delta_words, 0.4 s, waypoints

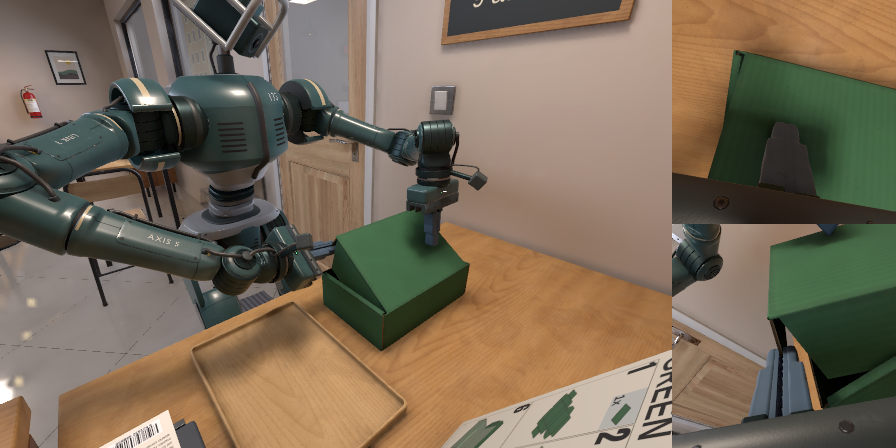R -21 297 565, 66 21 72, 51 58 -64, 2. L 196 296 596, 6 100 -6, -78 1 -62, 0. Base. Camera 1235, -1 40 92, 100 2 0

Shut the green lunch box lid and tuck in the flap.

R right 1 down 29 near 2 tipnear 17 tipright 14 close 2 L left 5 down 11 away 5 tipaway 0 open 1 B500500500
